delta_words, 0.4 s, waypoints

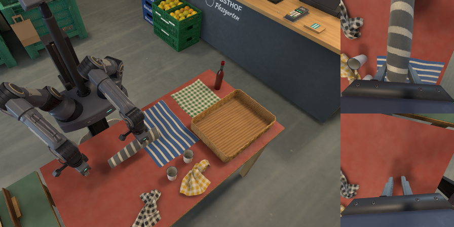R -428 1044 422, 0 100 0, -80 -1 60, 22. L -166 1038 581, 0 100 0, -61 0 79, 53. Base. Camera 1216, -1 80 59, 100 1 0

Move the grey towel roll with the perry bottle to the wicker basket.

R right 0 L left 1 up 2 tipaway 0 close 10 B501510500
